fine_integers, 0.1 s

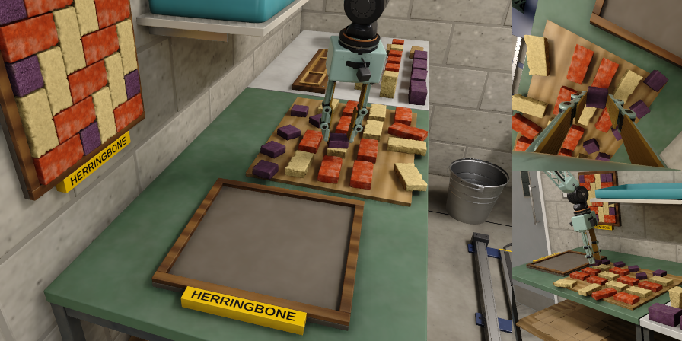R 743 -208 113, 9 -13 -99, 95 30 5, 51. Base. Camera 621 846 622, 27 -81 -52, -95 -32 1
74328,-20788,11279,17716,24086,-708,5102,0,0,0

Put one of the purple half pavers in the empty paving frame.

73109,-15182,11276,18498,23630,-991,4001,1,5,0
